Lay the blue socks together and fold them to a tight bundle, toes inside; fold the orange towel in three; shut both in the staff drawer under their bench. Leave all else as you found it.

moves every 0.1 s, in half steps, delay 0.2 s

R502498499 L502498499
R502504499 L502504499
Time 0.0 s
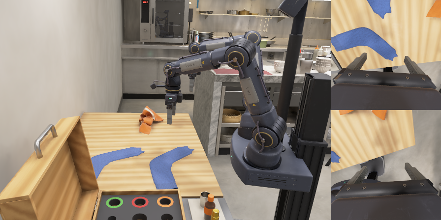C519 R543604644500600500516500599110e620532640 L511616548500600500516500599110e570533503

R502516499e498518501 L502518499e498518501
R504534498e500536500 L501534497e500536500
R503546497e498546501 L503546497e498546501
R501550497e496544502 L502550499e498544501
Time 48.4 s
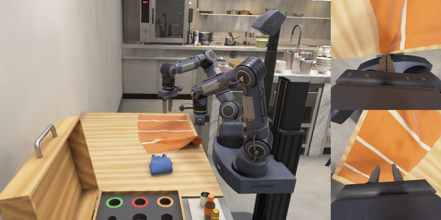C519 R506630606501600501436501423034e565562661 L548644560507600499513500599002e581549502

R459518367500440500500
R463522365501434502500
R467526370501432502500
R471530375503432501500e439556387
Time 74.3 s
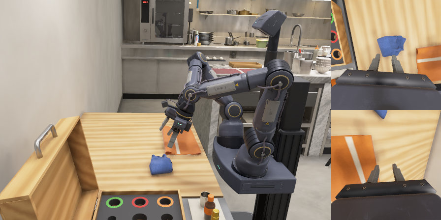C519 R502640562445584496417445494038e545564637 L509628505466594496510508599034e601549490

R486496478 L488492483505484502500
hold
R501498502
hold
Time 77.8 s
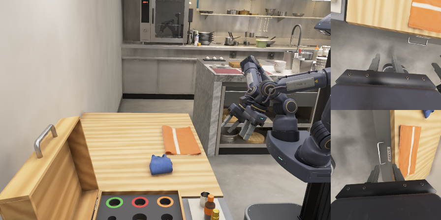C519 R582640578441581495419441494038e627568655 L589626524466594495485500599034e684549516

hold
hold
R495516504499500503500 L479502498500500504540
R490538507500500504500 L454506497499500507540
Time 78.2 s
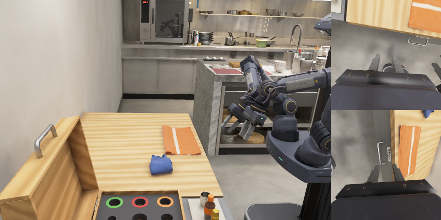C519 R582640578441581495419441494038e627568655 L590626524466594495485500599034e684549516

R480560509501500506500 L428512496499500512540
R476574509500500509500 L407514494497500517540
R475584512499500512500e464540488 L397516492497500517540
R474588514499500512500e460548485 L393516492498500519540
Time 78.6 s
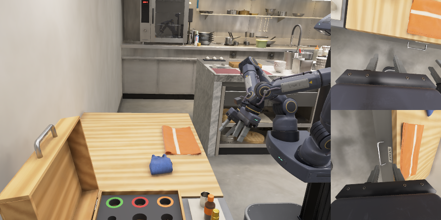C519 R579649579439579495421438494038e623572652 L578628523460592494485500599058e674551516

R472588515499500512500e460552485 L395516491498500519530
R473586512499500512500 L393514492497500521500
R472580511498500510500 L396514493497500521500
R468572508500500509500 L396514493498500519500
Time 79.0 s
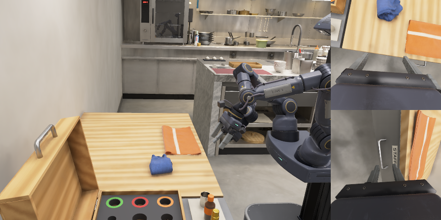C519 R572669582432573495427432494038e614583649 L555632521449586493485500599110e657557517

R468558506 L396514493498500519500
R468546502 L393514492496500520500
R470534501 L397514492496500520500
R473528499 L407512494498500519500
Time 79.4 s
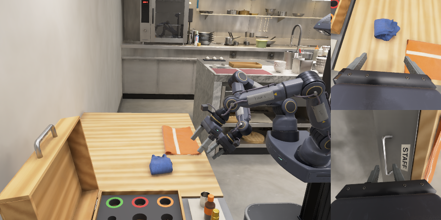C519 R565683583429570495430428495038e609593646 L532636519438578491485500599110e641567519

R475524498 L425508495498500514500
R479520498 L448504497498500510500
R487510501499500503500 L475500498499500507500
hold
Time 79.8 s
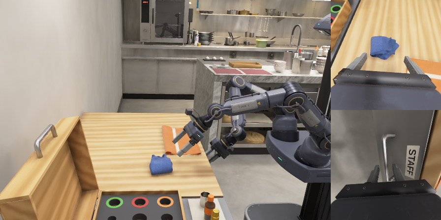C519 R560689583429570495430429495038e607597645 L515638517431572490485500599110e631576521

hold
hold
R501500502500500500462 L488514497
L473532490
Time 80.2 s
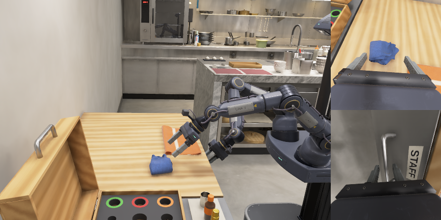C519 R558691583428569495431428495038e606598644 L511639517429570489485500599110e629578521

L462548484
L458550484
L460550485
L465544492
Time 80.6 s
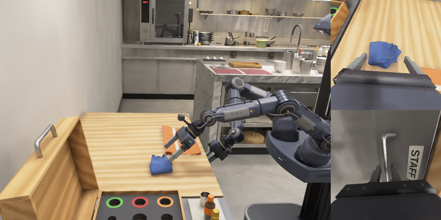C519 R558691583428569495431428495021e606599644 L506645515429570489485500599110e624586521

L472536495
L479530497
L490516498
hold
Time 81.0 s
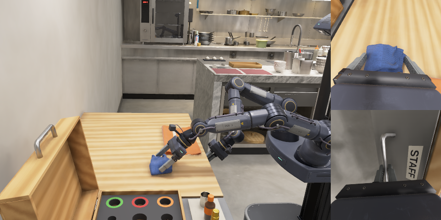C519 R558691583428569495431428495012e606598645 L498655512429570489485500599110e617600522

hold
hold
R527500501499500498500e499502507 L503504501499500498490
R554500504500500496500 L503504501499500498490
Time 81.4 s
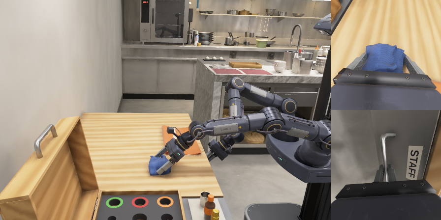C519 R558691583428569495431428495012e606599644 L496657512429569490485500599110e616603523

R581500505501500493500 L503504503499500498490
R593500506500500491500
R597500506500500487500 L505502502497500499490
R600500507501500482500e505488502 L505502502497500499490
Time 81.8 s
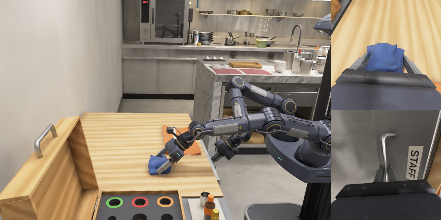C519 R572691584430572495429430494012e607596644 L496657512429569490485499599100e616604523

R602502506500500480500 L503504501500500500490
R602502506499500478500
R600502507501500478500
R603502508501500478500 L505502502497500499490
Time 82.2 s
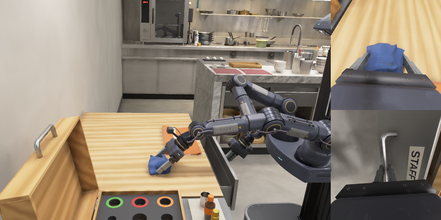C519 R593691585440580496420440494012e609593644 L496657512428569490485499599090e616604522

R602502506501500478500e501498493 L505502502499500498490
R600502507501500478500e498502492 L503504503499500498490
R602502506500500476500e499504489
R600504507500500476500 L503502503499500498490
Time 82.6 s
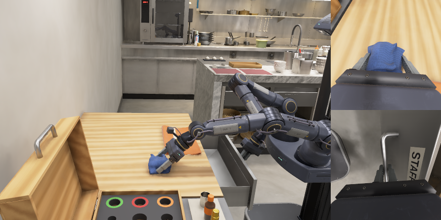C519 R612691587451587497413451493012e609592642 L496657512429569490485499599083e616604523

R580502507501500482500 L503502503500500500490
R560502506500500487500 L503502503500500500490
R532502503500502491500 L503502503500500500490
L503502503499500498490
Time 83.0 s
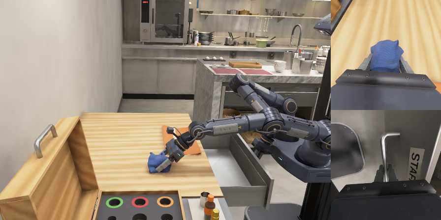C519 R630691588463593497407463493012e610592638 L496657512428569489485500599064e616604523

L503502503499500498490
L503502503502500499490
L503502503502500499490
L503502503500500500490
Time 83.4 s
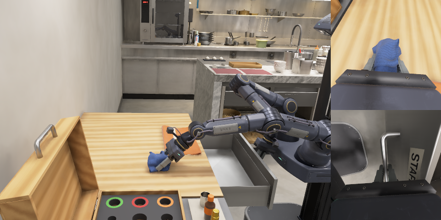C519 R633691588465594498407465493012e610592637 L496657512429569489485500599045e615604523

L503502503500500500490
L503502503499500498490
L503502503501500497490
L504502505502500499490
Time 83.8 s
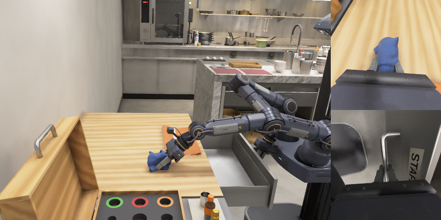C519 R633691588465594498407465493012e610592637 L496657511429569489485500599028e615604523

L503502503500500500490
L503502503500500500490
L503502503500500500490
L503502503499500498490
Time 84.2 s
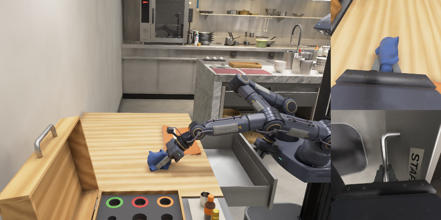C519 R633691588465594498407465493012e610592637 L496657512428569489485500599023e616604523

R501502502499500498538 L503502503499500498490
L503502503502500499490
hold
hold
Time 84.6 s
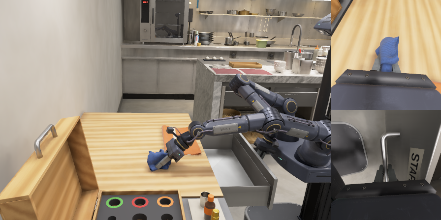C519 R633691589466594498406466492020e610592637 L496657512429569489485500599023e615604523

hold
hold
R500496500
R506480499500500496500
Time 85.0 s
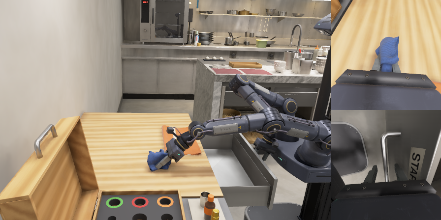C519 R633692589466594497406466493050e610592637 L496657512429569490485500599023e616604523

R512460501501500493500
R509442505500500491500e517464547
R502430505500500487500e521462565
R491422509500500487500e528458575
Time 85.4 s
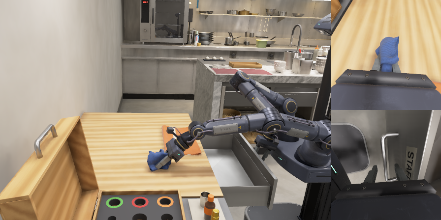C519 R634686589470595498405469493050e611589640 L496657512429569490485500599023e616604523

R481414511500500487500e533460582 L505498502
R474414514501500488500e534470579 L512478503
R462412517501500488500e534476575 L522454505
R449422523502500490500e529486568 L542434509499500498500
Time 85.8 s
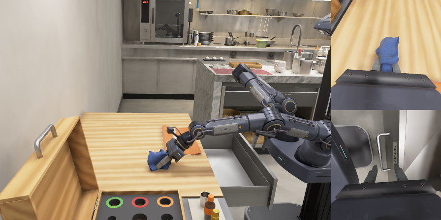C519 R632669590479598498402479493050e617580655 L496656512429569490485500599023e616604523

R436432529501500493500e524496562 L564430515499502494500
R420444537501502493500e518506558 L594446523501502488500
R406456541e512512550 L616472533502502481500
R398466542501500497500e504518538 L629490538503504479500
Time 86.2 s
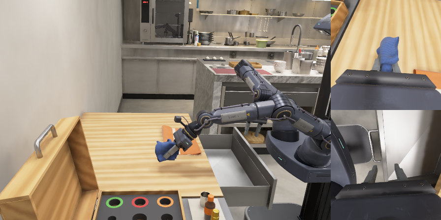C519 R617651596487599499401487493050e624576674 L510643515431572490486500599023e627583520

R398470542e500520529 L635496540503504477500e578426488
R397472543502500499500e496520520 L637498540503504477500
R395474544502502499500e490520511 L638498542503504477500
R394476542e483522501 L637498540503504477500
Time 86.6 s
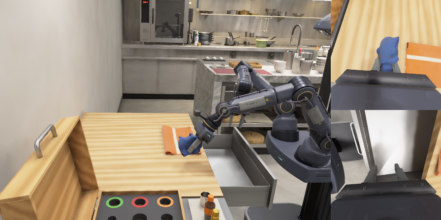C519 R595644605489599499401489492050e625580680 L537641523443582493489501599022e644565518

R390478539500502500500e477524493 L637502540503504477500
R390484533500500500500e470528478 L630520539503504479500
R386490526502500499500e462532465 L620540535502504479500
R388498516e457536449 L584570525501502484500
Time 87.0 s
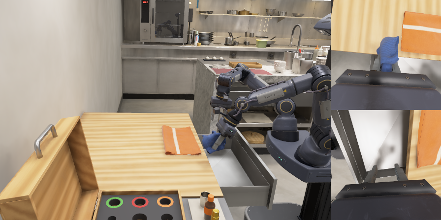C519 R572640613491600499401491493050e620585679 L566643532456589496491500600022e660555518

R385504509e454538438 L554598517502502490500
R393510501e456540428 L526612508
R405512495 L508610503
R429512495 L501608502
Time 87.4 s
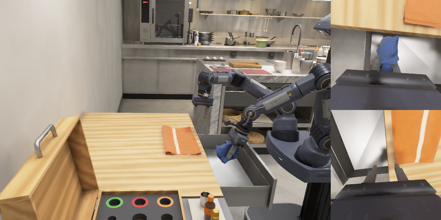C519 R548640616492600499401492493050e611593667 L578662535462593497492500600022e657556520

R452508496 L500604500
R477504497 L498596501
R495500498 L496586500
L493574499
